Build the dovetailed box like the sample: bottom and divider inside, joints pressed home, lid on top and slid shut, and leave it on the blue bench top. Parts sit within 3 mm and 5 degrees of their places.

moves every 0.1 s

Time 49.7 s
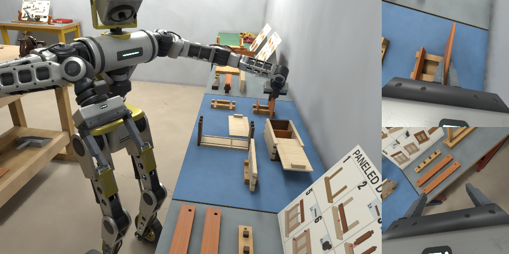C528 R466595385551577461439500421096e367565403 L609639598508581558599500486006e536582584

hold
hold
hold
L500488499
L499475497
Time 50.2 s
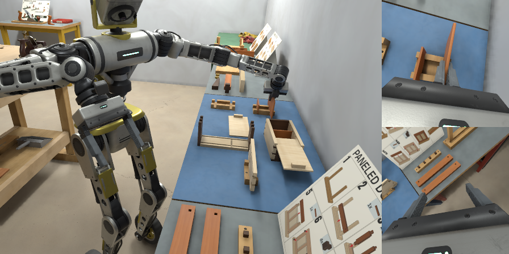C528 R466595385551577461439500421096e367565403 L609638597508581558599500486006e536582585

L498469486499503500500
L496470471498506499500
L492472457498508499500
L489476447497511499500
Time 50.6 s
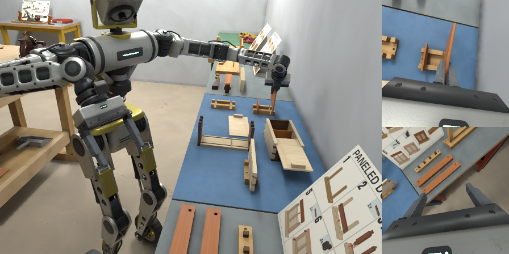C528 R466595385551577461439500421096e367565403 L607625586514582556598498478006e536578588

L486480443496513499500
L484483442496515499500e502495498
L481486442496517499500
L478488442497518499500
